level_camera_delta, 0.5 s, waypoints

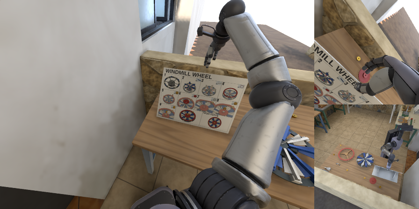R 246 233 501, -9 97 -24, 33 25 91, 34, tips 13 16 104, 20 62 105, 5 63 105, -9 34 55. Base. Head -26 46. Camera 539, 0 72 70, 100 0 0

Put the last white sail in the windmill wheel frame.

R582495525512495496499t500499500i500500500m500500500r500500500 B500500500 E500500
